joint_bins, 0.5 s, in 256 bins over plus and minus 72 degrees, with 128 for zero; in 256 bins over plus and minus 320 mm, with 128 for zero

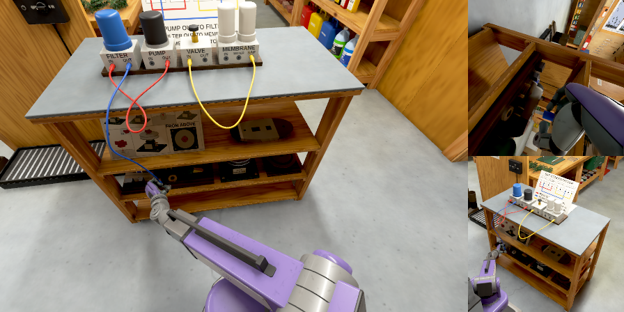R joints -45 63 101 -101 -28 37, 621 400 426, 84 -36 -41, 40 92 0, 8, tips 18 29 104, 18 66 105, 6 36 86, -9 31 77, -18 32 67. Torso joints 285. Base. Camera 32 159 1261, 64 -11 -76, -16 -99 0

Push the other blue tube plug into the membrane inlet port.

128 130 130 132 125 116 20 128 128 128 128 128 128 128 128 128 128 128 128 128 128 129 128 128 128 128
